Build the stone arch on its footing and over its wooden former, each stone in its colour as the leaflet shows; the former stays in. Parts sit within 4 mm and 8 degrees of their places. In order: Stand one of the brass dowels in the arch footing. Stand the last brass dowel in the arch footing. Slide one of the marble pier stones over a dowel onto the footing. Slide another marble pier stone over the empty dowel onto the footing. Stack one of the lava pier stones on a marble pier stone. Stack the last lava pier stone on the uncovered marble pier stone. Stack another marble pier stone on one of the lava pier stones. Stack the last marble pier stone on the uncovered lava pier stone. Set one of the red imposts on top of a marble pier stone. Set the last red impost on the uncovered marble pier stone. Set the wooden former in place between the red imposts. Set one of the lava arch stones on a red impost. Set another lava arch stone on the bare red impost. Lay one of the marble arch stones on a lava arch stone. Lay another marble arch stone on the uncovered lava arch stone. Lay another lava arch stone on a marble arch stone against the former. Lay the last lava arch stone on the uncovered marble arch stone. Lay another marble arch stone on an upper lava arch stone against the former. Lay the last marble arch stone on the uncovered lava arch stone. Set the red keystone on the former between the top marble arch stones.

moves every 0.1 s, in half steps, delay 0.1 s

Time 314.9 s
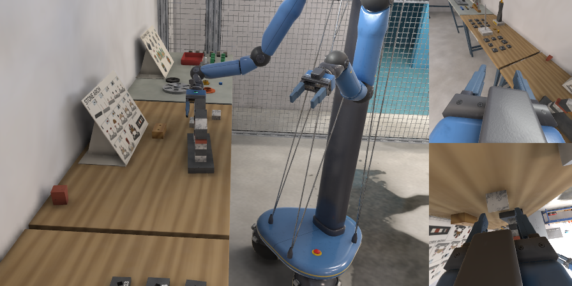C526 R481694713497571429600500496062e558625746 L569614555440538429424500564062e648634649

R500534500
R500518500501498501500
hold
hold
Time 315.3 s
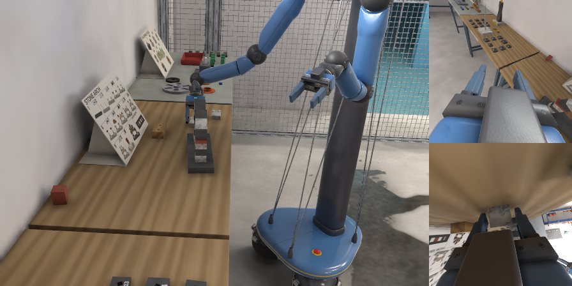C526 R481700713498571429600500496062e553623747 L569614555440538429424500564062e648634649

R500500500500500500473
hold
hold
hold
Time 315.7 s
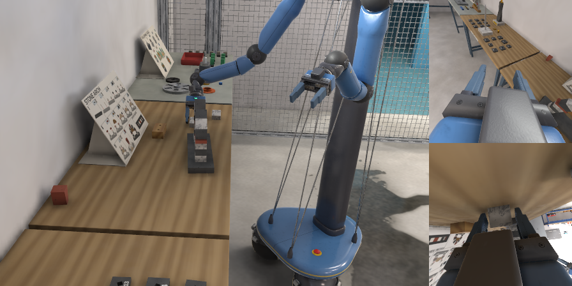C526 R481700713498571429600500497059e553623747 L569614555440538429424500564062e648634649

hold
hold
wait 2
R500482500
R500460500
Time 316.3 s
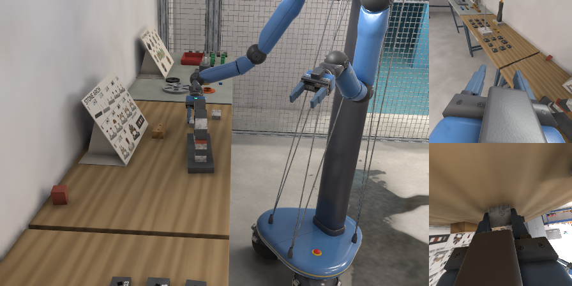C526 R480700713497571429600500496044e553623747 L569614555440538429424500564062e648634649

R501434493501500501500
R503416486504500501500
R506406475510500499500
R507406462516498499500
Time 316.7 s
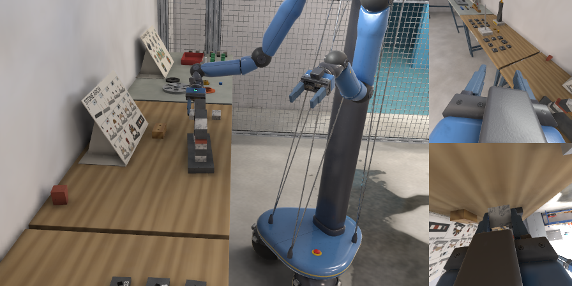C526 R480687712497572431600501496044e560626745 L569614555440538429423500564062e648634649

R505412449521498501500
R505418441524498501500
R507424434527498501500
R508428429530496501500
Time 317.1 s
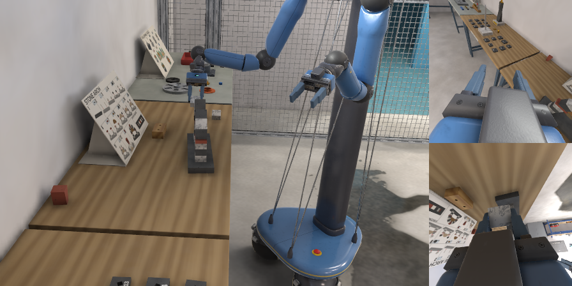C526 R482668702497583444600502497044e563628740 L569614555440538429423500564062e648634649

R510432425531496500500
R510436422534498500500
R511442421537498500500
R511446418535496501500
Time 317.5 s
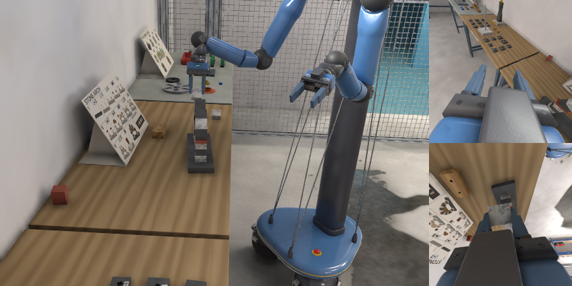C526 R484653685497594466600503500044e557624729 L569614555440538429423500564062e648634649

R510448414531496508500
R507452411526498517500
R507456408524498518500
R508464409527496515500
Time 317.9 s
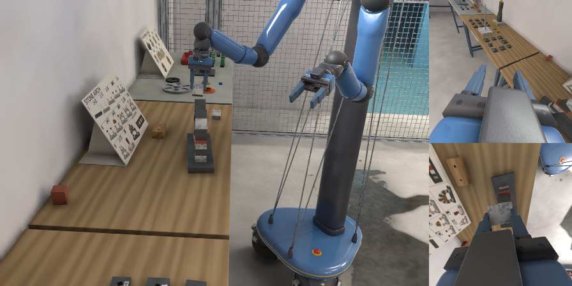C526 R486642666492599490600509503043e552617712 L569614555440538429423500564062e648634649

R508484418530496507500
R510504433530498496500
R508516460528500486500
R506522483524502482500
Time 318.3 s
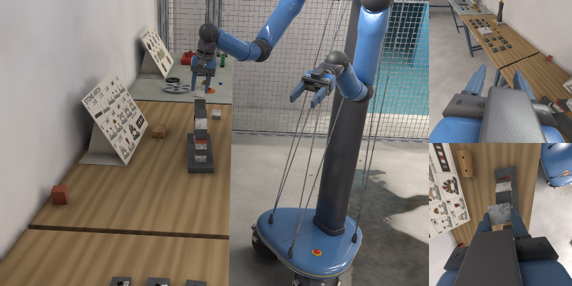C526 R488638648487598512599512508043e549606695 L569614555440538429423500564062e648634649

R504524496516504487500
R504520501507502493500
R503510503
R501500501501500499500
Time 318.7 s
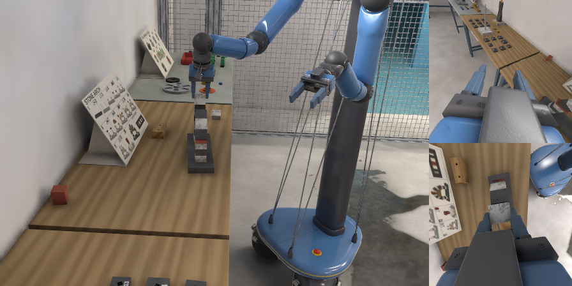C526 R489644646497597525600501507043e545597689 L569614555440538429423500564062e648634649

hold
hold
hold
hold
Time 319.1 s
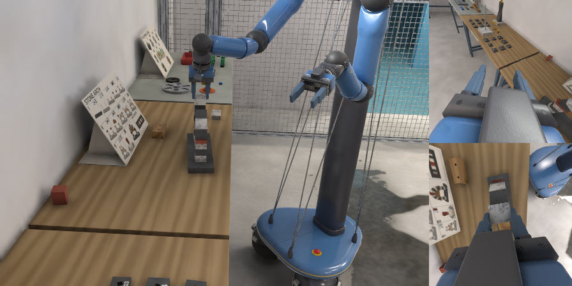C526 R489644646498597526600500507043e545596688 L569614555440538429423500564062e648634649

hold
hold
R501510499
R501522496499500499500
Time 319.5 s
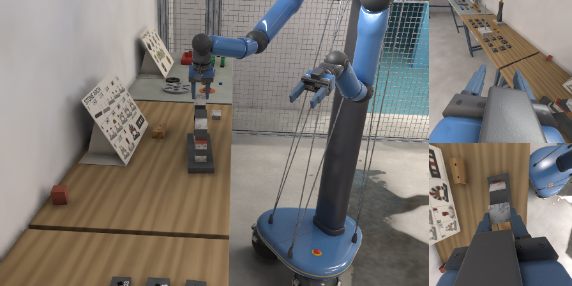C526 R489644646498597526600500507043e545596688 L569614555440538429424500564062e648634649

R501522496
R500516497500502500519
R500508500
hold
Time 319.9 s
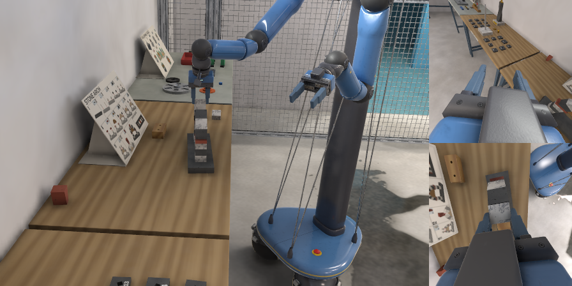C526 R489649645499597526600500506043e545596688 L569614555440538429424500564062e648634649

hold
R500500500
hold
hold
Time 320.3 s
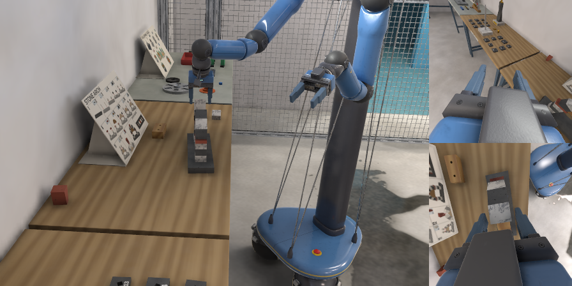C526 R489649645499597526600500506062e545596688 L569614555440538429424500564062e648634649

hold
R501482501
R501468507496500501500
R501474518487498507500
R504488533477498511500
